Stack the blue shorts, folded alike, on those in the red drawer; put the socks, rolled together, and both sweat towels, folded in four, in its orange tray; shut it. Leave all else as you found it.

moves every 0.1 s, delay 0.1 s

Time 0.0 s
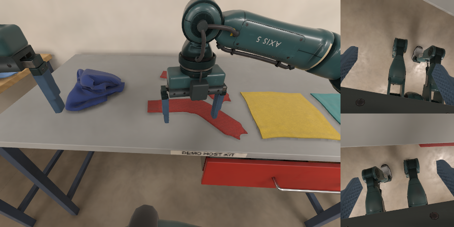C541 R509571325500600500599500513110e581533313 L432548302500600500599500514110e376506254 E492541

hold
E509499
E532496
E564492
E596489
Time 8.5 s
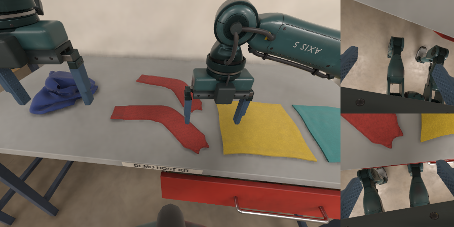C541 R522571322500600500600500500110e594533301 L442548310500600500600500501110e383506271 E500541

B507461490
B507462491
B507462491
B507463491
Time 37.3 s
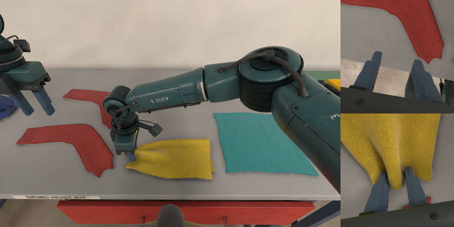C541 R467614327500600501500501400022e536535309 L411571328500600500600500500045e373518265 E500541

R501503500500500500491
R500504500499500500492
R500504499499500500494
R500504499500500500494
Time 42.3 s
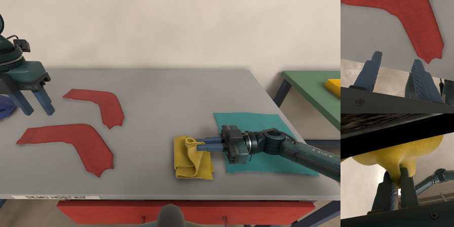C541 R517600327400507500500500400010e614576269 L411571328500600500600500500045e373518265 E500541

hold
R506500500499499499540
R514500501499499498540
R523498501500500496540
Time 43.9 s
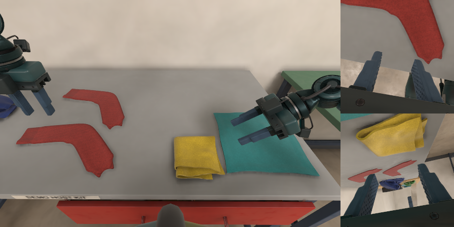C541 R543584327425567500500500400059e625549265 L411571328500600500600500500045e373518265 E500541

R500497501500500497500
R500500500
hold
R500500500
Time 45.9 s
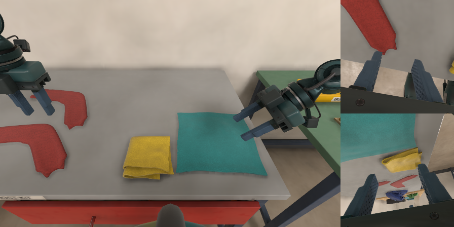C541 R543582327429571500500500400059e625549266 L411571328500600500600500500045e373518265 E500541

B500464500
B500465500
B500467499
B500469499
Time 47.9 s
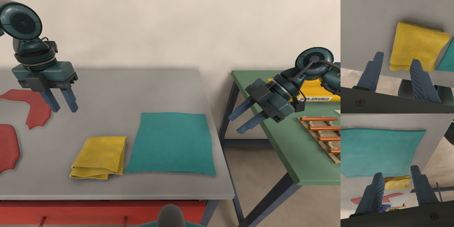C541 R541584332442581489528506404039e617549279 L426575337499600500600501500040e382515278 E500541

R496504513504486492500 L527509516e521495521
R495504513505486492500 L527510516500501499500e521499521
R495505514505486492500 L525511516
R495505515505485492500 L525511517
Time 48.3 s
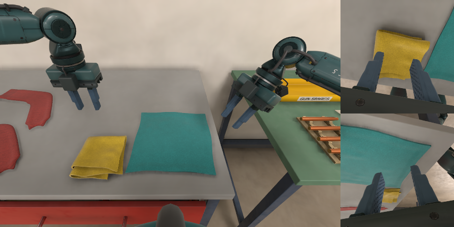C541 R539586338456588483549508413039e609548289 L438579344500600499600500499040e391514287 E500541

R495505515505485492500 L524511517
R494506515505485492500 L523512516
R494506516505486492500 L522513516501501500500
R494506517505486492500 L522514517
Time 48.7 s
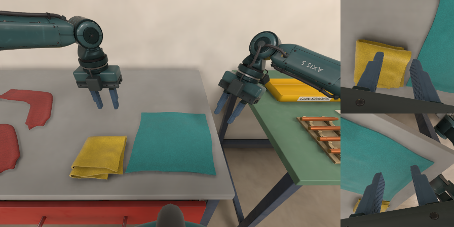C541 R537588345471594481568507427039e599546297 L448584352500600500600500498040e401516296 E500541

R494507517505485492500 L521514517e524507516
R494507517505485492500 L521514517500501499500e524507514
R494507518505486492500 L520514517
R494508519505485493500 L519514517
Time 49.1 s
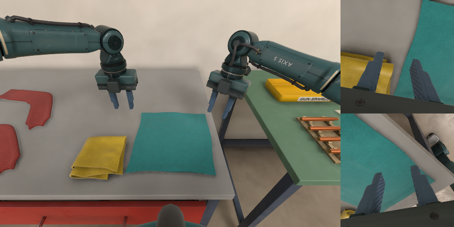C541 R534591353487598483584502445039e588544304 L457591360500600499600500497040e412520303 E500541

R492511522506484495500 L519515519
R490514525507484497500 L520518521
R488518527506484498500 L520520522
R487521528506484498500 L519520522
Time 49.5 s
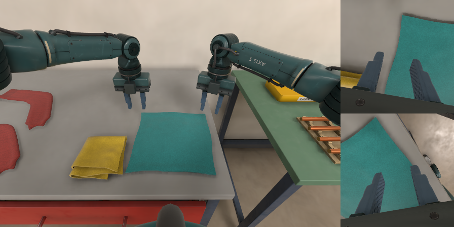C541 R530597363495599490595501468039e576545308 L465598369500600499600500497040e425528308 E500541

R488523526506484498500 L517521521
R490523523506484499500 L514521518
R492521518506486499500 L510520513
R494519511505488499500 L506518509
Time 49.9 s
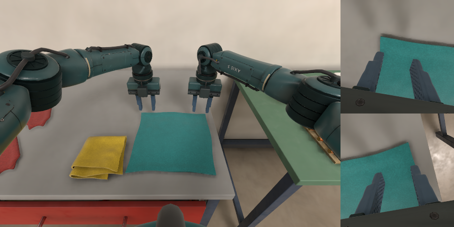C541 R525607373499600497600500491039e564548310 L471608377500600499600500497040e440539311 E500541

R496517506503493500500 L503516505
R498515503 L501514503
R499509501 L500508502
hold
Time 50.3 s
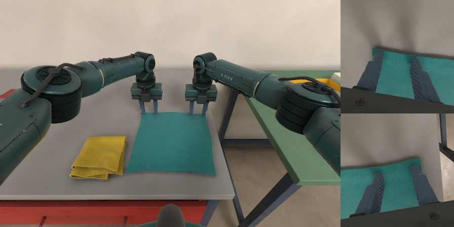C541 R524613375500600500600500498039e561551310 L472613378500600500600500497040e444544311 E500541

hold
hold
R501501500 L500502500
R501504500500500499500 L501504500
R501506499 L502505500
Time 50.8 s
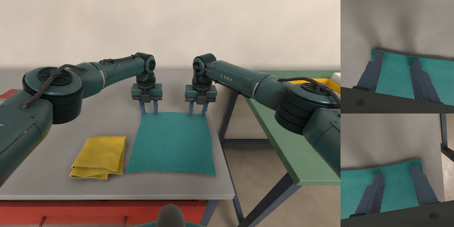C541 R524614375500600500600500497039e561552310 L472614378500600500600500497040e444545311 E500541

R500505500 L501505500
R500504500 L500505499
R500504500
hold
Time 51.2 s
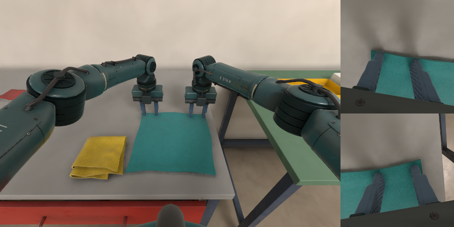C541 R524615375500600500600500497039e561552311 L473615379500600500600500497040e445545311 E500541

R500504500
hold
R500504500500500500500
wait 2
R499504500500500500490 L502504499500500500490
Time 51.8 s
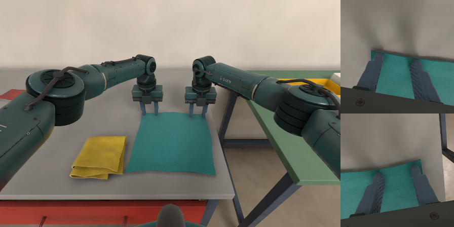C541 R524615375500600500600500497039e561552311 L473615379500600501600500497040e445545311 E500541

R495504500500500500490 L506504499500500500490
R494504500500500500490 L507504499499500500490
R497504500499500500490 L503505500499500500490
hold
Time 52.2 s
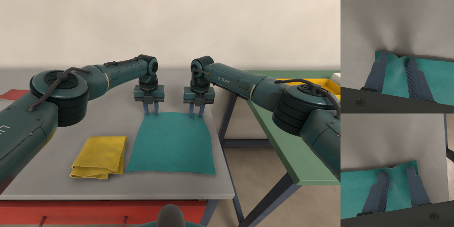C541 R523615375500600501600500498020e560552311 L475615379500600501600500497021e447546311 E500541

L499504500500500500497
hold
hold
L499504500499500500500
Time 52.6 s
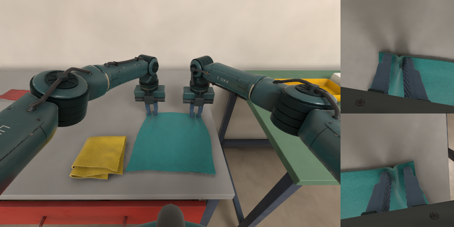C541 R522615375500600500600500498020e560552311 L475615379500600501600500497018e446546311 E500541

hold
hold
R500504500500501500490 L499505500500500500491
R497504500500501500490 L502505500500500500491
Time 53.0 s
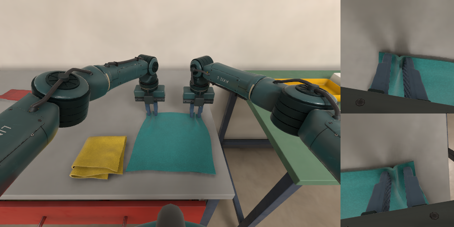C541 R522615375500600501600500497016e560552311 L475615379501600501600499497014e446546311 E500541

R495504500500500499492 L505504500500500501493
R497505500500500499495 L504504499499500501495
hold
R500504500
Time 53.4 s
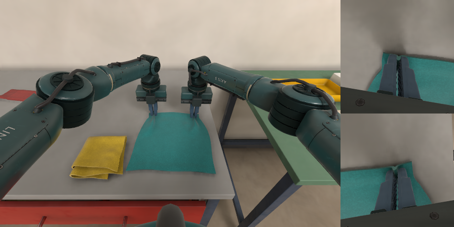C541 R521615375500600501600500497004e558552311 L476615379500600500600500497005e449546310 E500541

L500505500
hold
L500505500500500500490
hold
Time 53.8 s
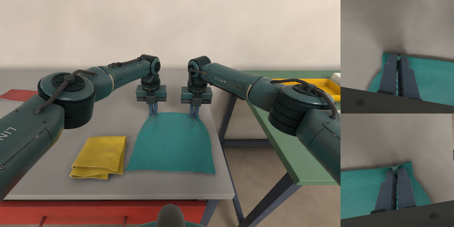C541 R521615375501600501600500497004e558552311 L476615379500600500600500497004e449547310 E500541

hold
R500495498502500500500 L500495497503500500500
R500485495505499500500 L499486494506500500500
R501478492508499500500 L498479491508500499500
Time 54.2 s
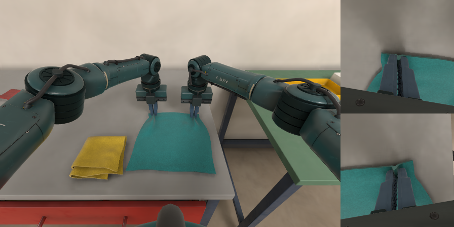C541 R521612374501600505600499498004e563550310 L476612377500600505600500497004e440541311 E500541

R501476490510500500500 L498476488510500499500
R501477487511500500500 L498477485511500500500
R500479484512500500500 L498479483512500500500e471467491
R500481483513500500500 L497480482513500500500
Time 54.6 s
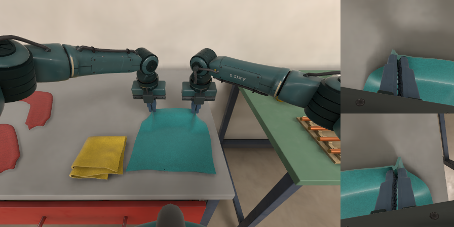C541 R521602368501598522600500498004e577546308 L476602371501597523600500497004e425527308 E500541

R500483481514500500500 L497483480514500500500
R501486480514501500500 L498486478514500500500
R501487479514501499500 L498487477514500500500
R500489478514500499500 L497489476514500500500
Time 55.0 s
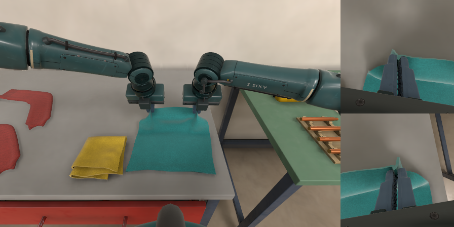C541 R520595359501590543600500498004e587543304 L476595361502590543600500497004e417516303 E500541

R500490477514500499500 L497491476514500500500e491483490
R501493476515500499500 L497493476514499500500e494486492
R501496477515501499500 L497496475514499500500e496492495
R501499477514501499500 L497499475514499500500
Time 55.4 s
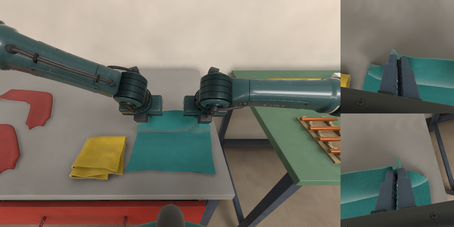C541 R520592349501578562600500498004e592542301 L476592350503579562600500497004e413510299 E500541

R501501476513500499500 L497502475514499500500
R501504476513500499500 L497504475514499501500
R501506477514501499500 L497505476514499501500
R501508478513501499500 L497508477513500500500
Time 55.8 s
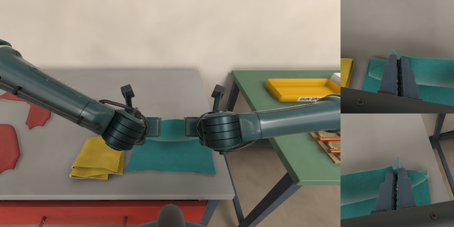C541 R520593338501564577600500498004e593546301 L476593338503564577600500497004e415514301 E500541

R501512479510501499500 L497512478511500500500e507529512
R501516480508501500500e485500508 L498516479509499500500e510535513
R500520482507501500500e468474517 L498519481508499500500e509539512
R501522484507501499500e454463521 L498522484507499501500e510542510
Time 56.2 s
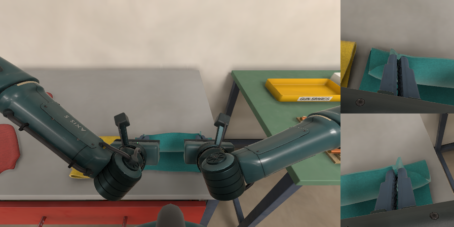C541 R519599329501553585600501498004e585544305 L476599329504552585600499496004e418527306 E500541

R502524487505501498500e450473517 L497525486505499501500
R503519492503501499500e462486510 L498520490503499501500
R503509497e482496503 L499510496502499501500
R502502499e497498501
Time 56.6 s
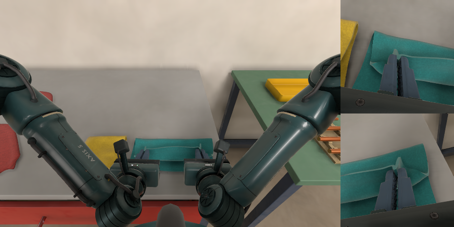C541 R519607325501547588600501499004e569537310 L476606324504547588600499496004e422538309 E500541

hold
hold
hold
R504498497499502499540 L495499498499499502540
R507496493497502499540 L491497495497499502540
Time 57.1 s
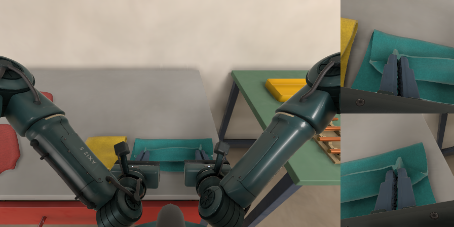C541 R520607324501548588600500498004e569536310 L476607324504547588600499496004e422538309 E500541

R510493493494502499540 L488495495494498502539
R509491495491501500540 L490492496491499502500
R510488496488501500540 L488488497488499502500
R511485496485500500536 L487485497485500501500
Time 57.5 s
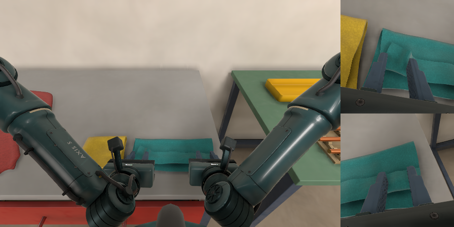C541 R524603322504557582600499496038e578529307 L471603321501557582600501498039e413531305 E500541

R511484496484500500500 L486484496484500501500e467467480
R510483496484500500500 L485483496484500501500e470468476
R508484497484502501500 L486484498484499501500
R507486499485504502500 L486486499485499501500
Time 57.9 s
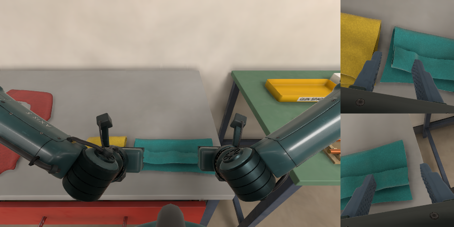C541 R528596320504575566600499496070e591518298 L465596320500575566600501498045e399518295 E500541

R507487501485504501500 L485487501485499501500
R506487502485504501500 L484487502485499500500
R505488503485505502500 L485487503485498500500
R505488504485505502500 L484487504485498501500
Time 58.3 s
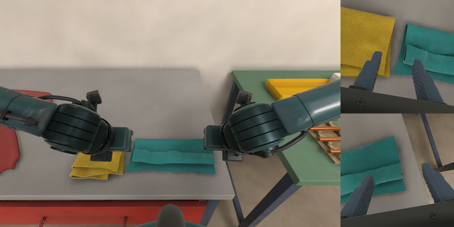C541 R531590320505588547599500490070e598513291 L458590320500588547600501499045e390513285 E500541

R504488505485505501500 L484488506485499501500
R503489506485504501500 L485489506485499500500e493496490
R501494504491502501500 L491494504491499500500
L497498501497500500500
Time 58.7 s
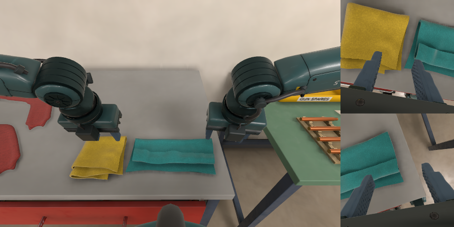C541 R533585323505596526599499484070e600512290 L452585322499596527600501501045e386511281 E500541

hold
hold
R491509509496498500500 L517510509496500501500
R483518517492496501500 L534518518492501500500
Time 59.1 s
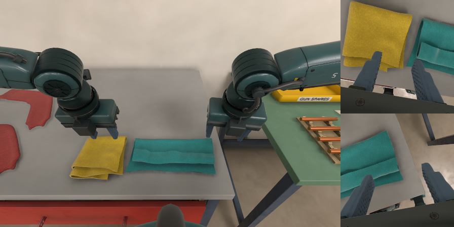C541 R532585323505597525599499484070e598513292 L452586323499597525600501500045e390511285 E500541

R482522519490495501500 L538522521490501500500
R483521516491495502500 L534521518491501500500
R485520513491495502500 L529520514491501499500
R488521511491495501500 L524521512491501499500e527514519
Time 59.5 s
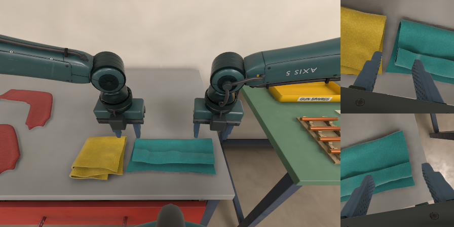C541 R524595331502599510600499492070e589520300 L468595331499599510600502499045e406517299 E500541

R491521509493496501500 L517521509493501500500
R493520507495498501500e489511508 L512520507496501500500
R494520506 L508520506498500499500
R495521506 L506521506
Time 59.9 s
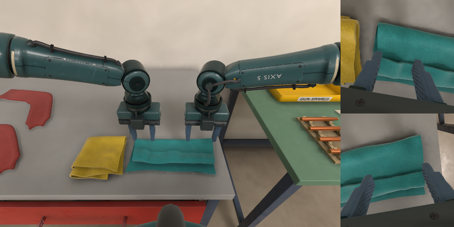C541 R520604334501600500600499496070e583526304 L475604335499600501600501497045e414523304 E500541

R497522504 L504521504500500500500
R498520502 L503520502
R499512501 L501512501
hold
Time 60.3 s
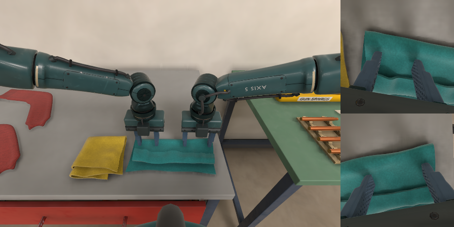C541 R519613336501600500600499496070e581530306 L476613337499600500600501498045e416528306 E500541

L500500500
hold
R500500500500499500500
hold
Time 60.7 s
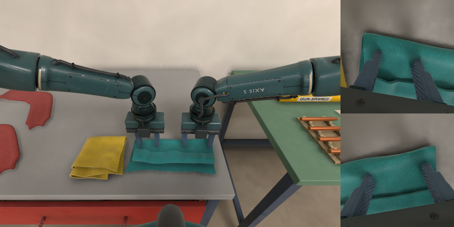C541 R519613336501600500600499497070e581530306 L476613337499600500600501498045e416528306 E500541

R500500497 L500500497
R500501492500500501500 L500500492
R500501489 L500500489
R500501488 L500500488500501499500e497495498
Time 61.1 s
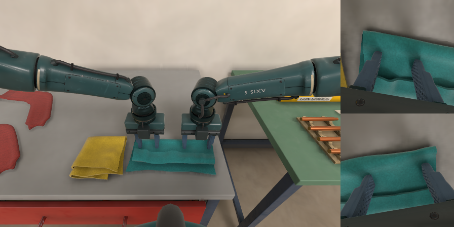C541 R519613334500600500600500497070e583530305 L476613335499600500600501498045e415527306 E500541

R500501488 L500500488
R500501488 L500500487
R500500487 L500500487
R501500487 L500500488
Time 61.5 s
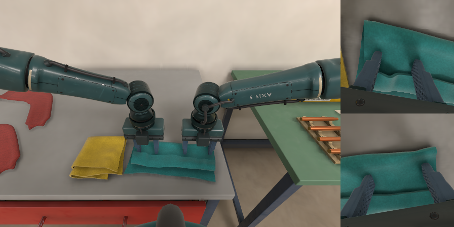C541 R519614328500600501600500497070e584529304 L476613329500600500600500497045e414525305 E500541

R501500488 L500500488
R500500488 L499500488
R500500488 L499500488
R500500488499499500500e501496499 L500500487
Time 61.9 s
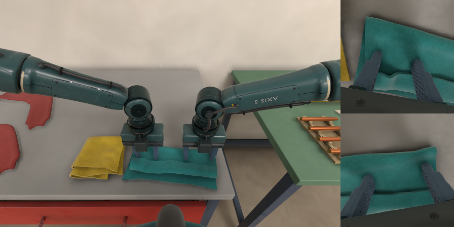C541 R519613323500600501600500497070e585529304 L476613324500600501600500497045e412525304 E500541

R500500491 L500500490
hold
hold
hold
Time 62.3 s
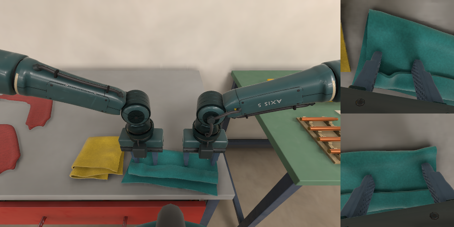C541 R519614320500600500600500498070e585528304 L476613321500600501600500497045e412524304 E500541

hold
hold
L501500500
hold
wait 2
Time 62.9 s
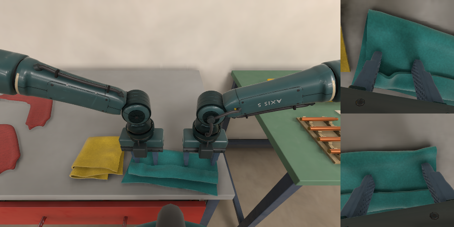C541 R519614320500600500600500498070e585528304 L477613321500600500600500497045e412524304 E500541

R501494501500502500490 L499494503500500501493
R502488502501503500490 L498488507499501501500
R506489505501503500476 L497490514499503500495
R510495509500504500500 L495496519500503500500
